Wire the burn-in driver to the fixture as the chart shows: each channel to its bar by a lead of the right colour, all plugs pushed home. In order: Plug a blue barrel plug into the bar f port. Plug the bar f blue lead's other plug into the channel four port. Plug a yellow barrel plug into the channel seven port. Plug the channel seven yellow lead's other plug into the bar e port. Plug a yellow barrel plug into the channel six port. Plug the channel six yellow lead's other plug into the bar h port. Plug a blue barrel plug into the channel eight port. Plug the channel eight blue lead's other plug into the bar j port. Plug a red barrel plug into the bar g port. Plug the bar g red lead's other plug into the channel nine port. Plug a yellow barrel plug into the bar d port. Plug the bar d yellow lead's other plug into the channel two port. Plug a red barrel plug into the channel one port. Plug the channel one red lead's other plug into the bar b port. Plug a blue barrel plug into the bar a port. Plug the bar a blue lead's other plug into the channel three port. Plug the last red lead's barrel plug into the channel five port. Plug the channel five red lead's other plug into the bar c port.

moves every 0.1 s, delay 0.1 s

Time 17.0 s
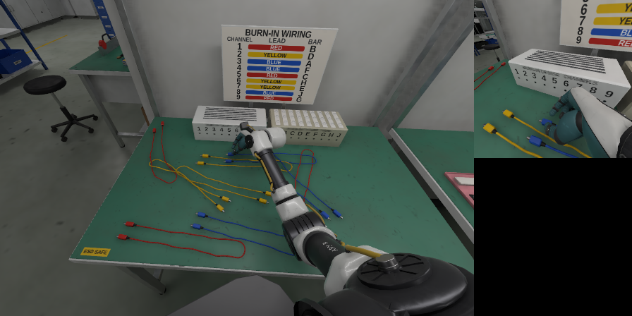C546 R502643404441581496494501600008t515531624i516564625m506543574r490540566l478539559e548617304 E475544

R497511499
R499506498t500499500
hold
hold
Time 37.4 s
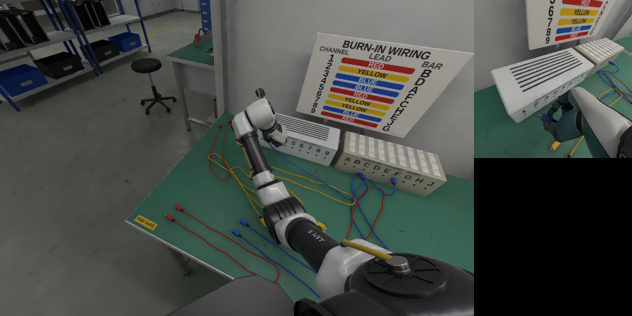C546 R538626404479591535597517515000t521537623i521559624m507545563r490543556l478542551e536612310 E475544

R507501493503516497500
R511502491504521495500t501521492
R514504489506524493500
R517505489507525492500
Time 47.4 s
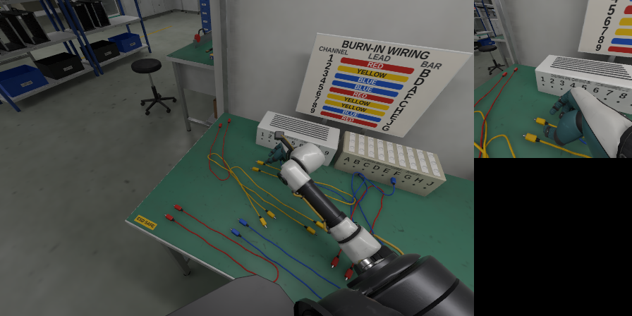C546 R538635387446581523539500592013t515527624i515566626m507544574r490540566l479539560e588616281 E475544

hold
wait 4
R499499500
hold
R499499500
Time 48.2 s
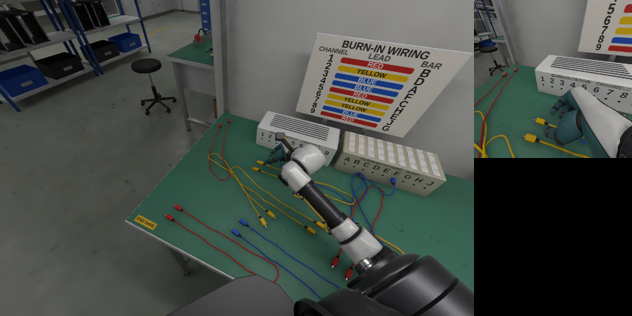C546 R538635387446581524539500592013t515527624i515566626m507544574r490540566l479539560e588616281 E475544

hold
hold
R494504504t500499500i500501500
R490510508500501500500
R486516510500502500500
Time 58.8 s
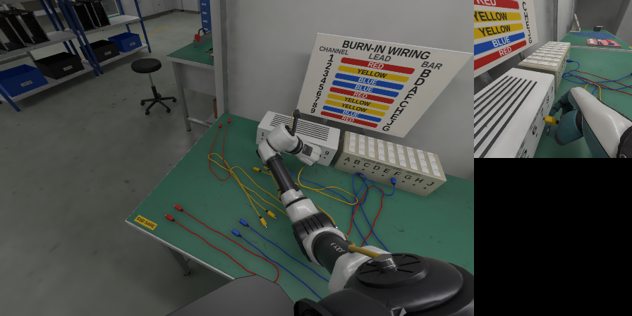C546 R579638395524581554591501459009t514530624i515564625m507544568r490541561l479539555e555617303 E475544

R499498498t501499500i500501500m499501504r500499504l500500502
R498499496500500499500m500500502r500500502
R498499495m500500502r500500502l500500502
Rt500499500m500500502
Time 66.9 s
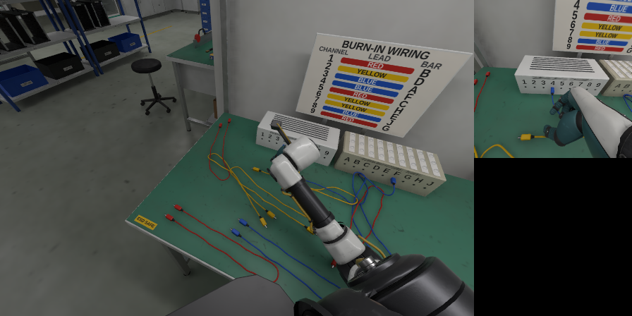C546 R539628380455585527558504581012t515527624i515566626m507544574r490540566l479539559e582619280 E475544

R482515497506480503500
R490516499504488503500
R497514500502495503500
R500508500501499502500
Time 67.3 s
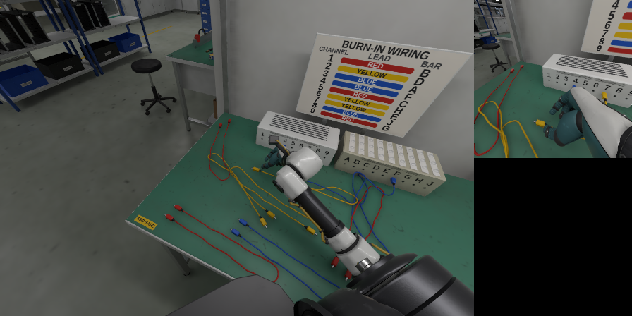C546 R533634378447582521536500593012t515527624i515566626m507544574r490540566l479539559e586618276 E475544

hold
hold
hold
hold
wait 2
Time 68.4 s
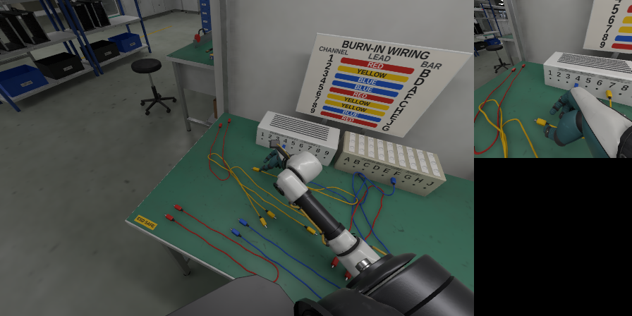C546 R533635379446581521536500593012t515527624i515566626m507544574r490540566l479539559e586619276 E475544

R490510506
R486516508500503500500
R486519509500503500500
R489520507
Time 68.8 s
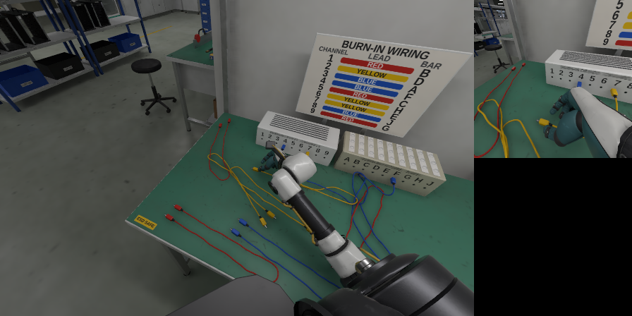C546 R529640381446581522538500592014t515527624i515567626m507544574r490540566l479539559e574625276 E475544

R493517504501501500500
R497513501
R498508500
R499503499
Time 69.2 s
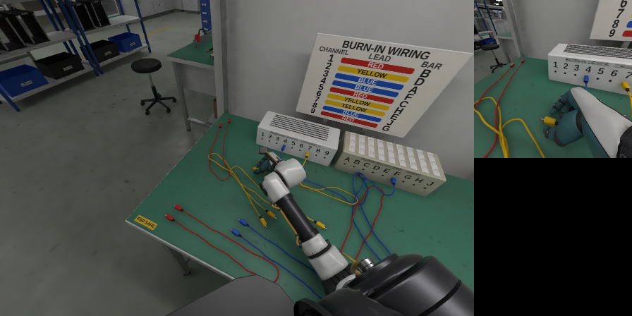C546 R527647383446581524540500592014t515527624i515567626m507544574r490540566l479539559e570627274 E475544

hold
hold
Rt500501500i500497499
R500499500t500507499i501491498m500500498r500500498l500500499
Rt500512497i501487496m500500497r500500497l500500497
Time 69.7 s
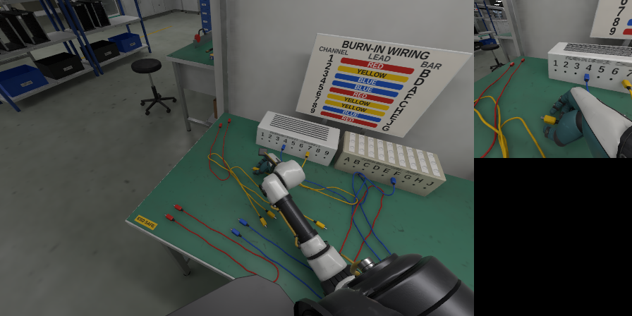C546 R527648383446581524540500592012t516527624i516565625m507544574r490540566l479539559e570627274 E475544

R499498500t500513497i501488497m500500497r500500497
Ri501492498m500500497r500500497l501500498
Rt500504499i500496499m500500497r500500497l501501498
Rt500501500i500499500m500500497r500500497l501501498
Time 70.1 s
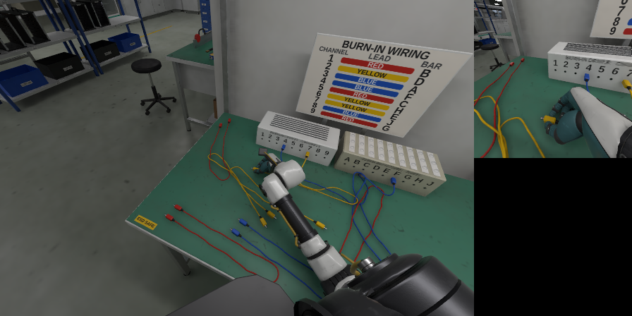C546 R527648383446581524540500592002t516534623i516558624m507544570r490540562l479540556e569627274 E475544

Rm500500497r500500497l500500498
Rt500502500i500498500m500500497r500501498l500500498
Rt500503499i500497499
Rm500501498l500501499
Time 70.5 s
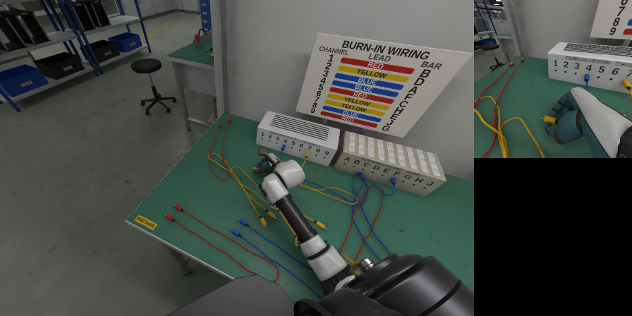C546 R527647383446581524540500592003t515533623i516558624m507544566r491541559l479540553e569627274 E475544

Rt501504499i501496499r499501499
hold
R500495499t501507498i501493498r500501499
R499488499502499500500t501509498i501492498m500500499r500501499l500500499
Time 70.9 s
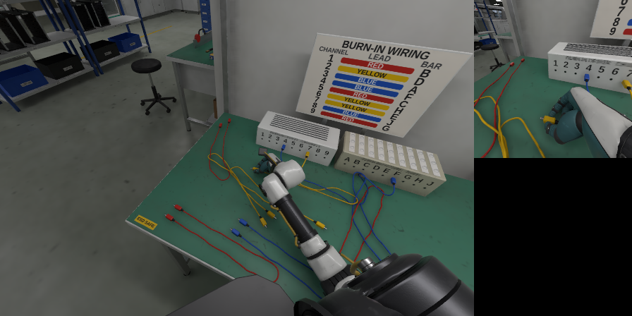C546 R527647383446581524540500592003t516533623i516558624m507545565r490542558l479541553e570627274 E475544

R499478499504499499500r500501498
R499468499505498498500i501492497m500500498
R499460499505498498500t500509498i501490497r500501499l500501499
R499453498
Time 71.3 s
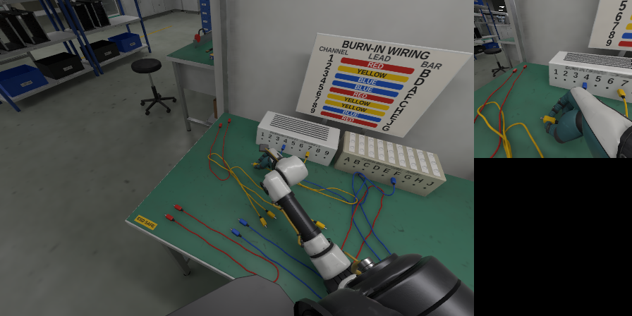C546 R527634383447580528537493592002t516534624i516557625m507545563r490543556l478542551e572625276 E475544

R499460499499500500500t501510497
R499478500494502502500
R499493500493503502500t501511496i502490496
Rt501509497i502491496
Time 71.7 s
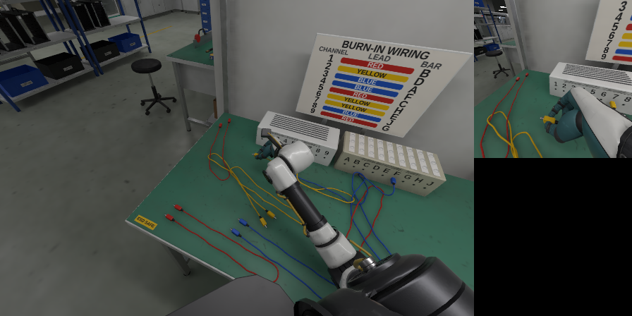C546 R527627383446581524540499592002t516534624i516557625m507545563r490543556l478542551e574623282 E475544

hold
Ri501491497
hold
hold
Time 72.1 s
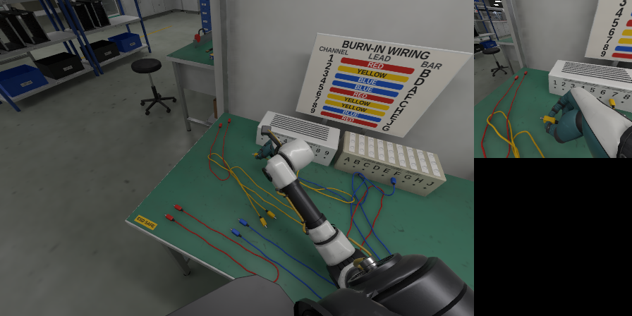C546 R527627383446581524540500592002t516534624i516558625m507545563r490543556l478542551e574623282 E475544

hold
hold
B500501499
B504505492
R499498499 B511513479
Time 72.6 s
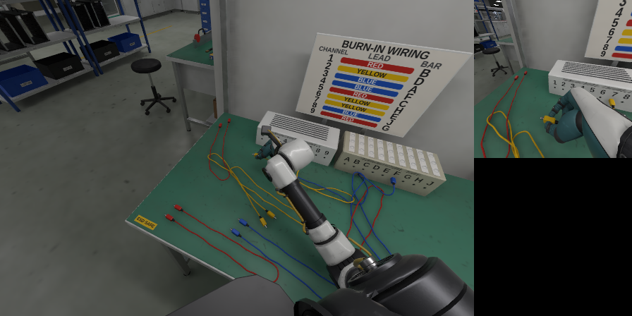C546 R526627383446581524540500592002t516534624i516558625m507545563r490543556l478542551e573623283 E475544

B520522464
B527530450
B533537439
B538542431
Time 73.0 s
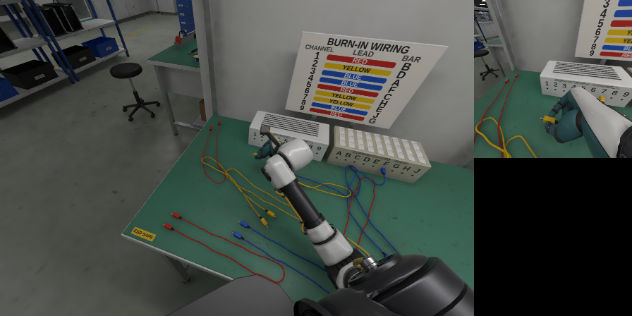C546 R526626383446581524540500592002t516534624i516558625m507545563r490543556l478542551e572623283 E475544

B540543428
B541544426
B539542429
B536539434
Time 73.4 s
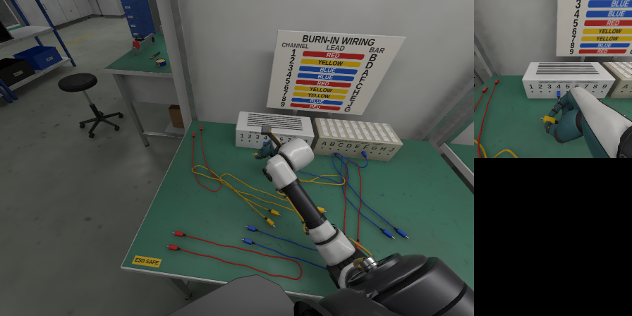C546 R527626383446581524540500592002t516534624i516558625m507545563r490543556l478542551e575623282 E475544

B531533444
B524526456
B516518471
B507509486
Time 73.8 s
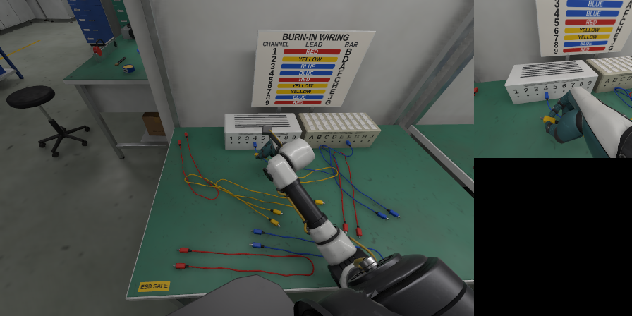C546 R528627383447581524540500592002t516534624i516558625m507545563r490543556l478542551e577622282 E475544

hold
hold
hold
hold
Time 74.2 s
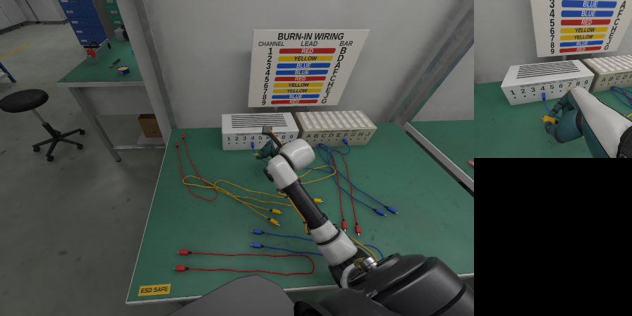C546 R527627383446581524540500592002t516534624i516558625m507545563r490543556l478542551e574622282 E475544

hold
hold
hold
hold
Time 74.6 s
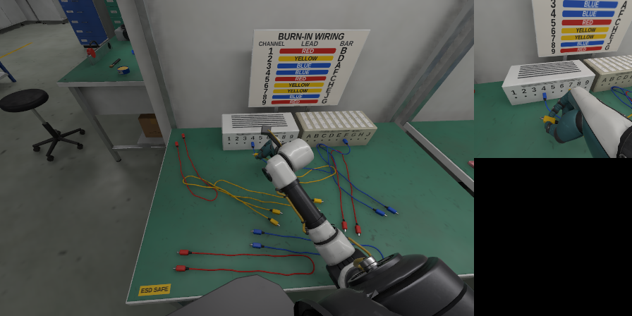C546 R527626383446581524540500592002t516534624i516558625m507545563r490543556l478542551e574623282 E475544

hold
R499498499
R500498499500501500500
R506497500498504502500
R515497501496507503500
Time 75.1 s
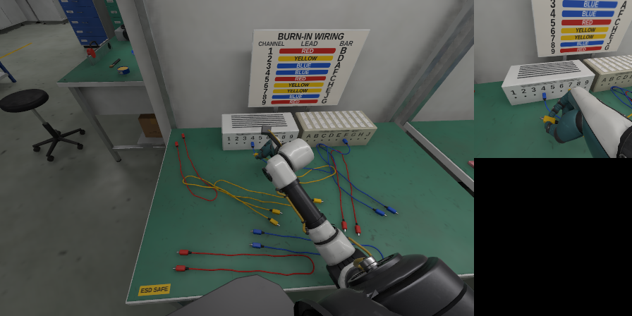C546 R527626383446581524541500591002t516534624i516558625m507545563r490543556l478542551e575622282 E475544

R528497504496511501500
R539497508496514498500
R548497511497516495500
R552496512497517493500
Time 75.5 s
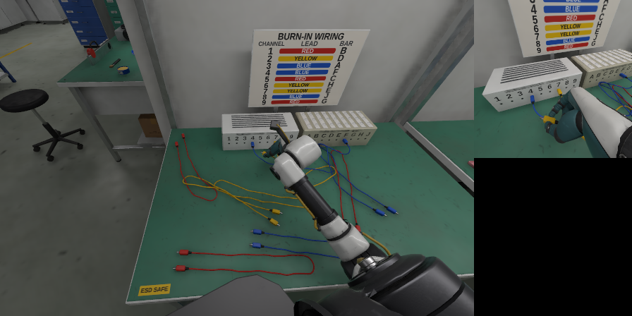C546 R540626386450582528555505584002t516534624i516558625m507545563r490543556l478542551e587615285 E475544

R554496513498518492500
R555496513499518492500
R555497513500518492500
R556497513500519493500i502490497
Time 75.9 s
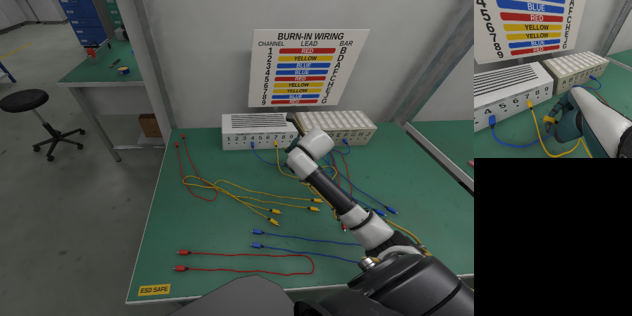C546 R562625392466587536573500568002t516534624i516558625m507545563r490543556l478542551e597605288 E475544

R556498512500519494500t502510497i502489496
R556497512501519495500
R556498511502519496500t501510497
R556499510503519497500t500509498i501491497
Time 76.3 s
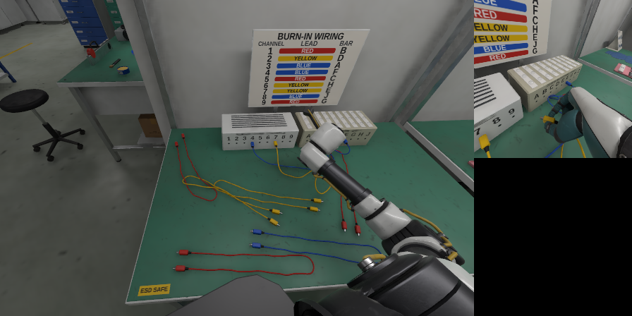C546 R585625397483589543588494547002t517534624i516557625m507545563r490543556l478542551e601599291 E475544

R556502510503519498500t501512497i502488496
R555504511504520499500t500510497i501490496r500500499
R551509514506519502500i502489496
R544515516507516504500t500513496i502487495
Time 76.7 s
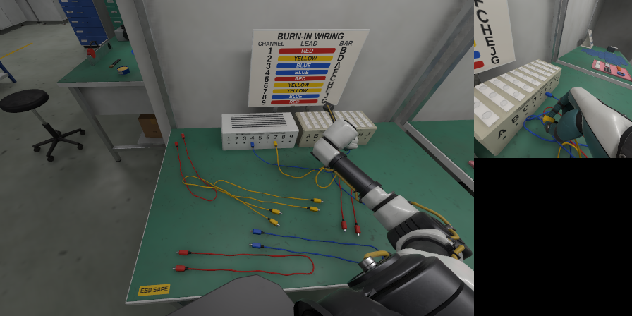C546 R607627403496587550597492522002t516534624i516557625m507545563r490543556l478542551e600598294 E475544

R531520517507511506500t501516495i503485494
R517522517506507506500t501518493i503482492
R505518514505503505500t502520492i504480491
R499513510t502523491i504478490
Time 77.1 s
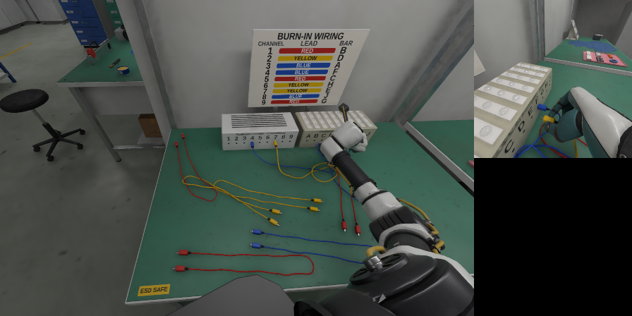C546 R619635410497582557600498508001t516535624i516557625m507545563r490543556l478542551e592601299 E475544

R497506504502499501500t502522491
Rt501515495i503484494
Rt500508497i500491496
hold
